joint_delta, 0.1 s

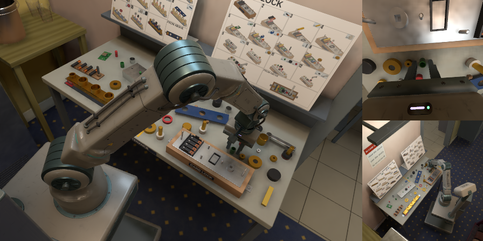R joints 64 38 20 99 -17 47 -23, 407 -399 29, 0 1 -100, 23 97 1, 30. Torso joints 486. Base. Camera -171 -319 745, 65 15 -75, 34 -94 11

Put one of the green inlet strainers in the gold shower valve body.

R500501500499500500500470 B500500500
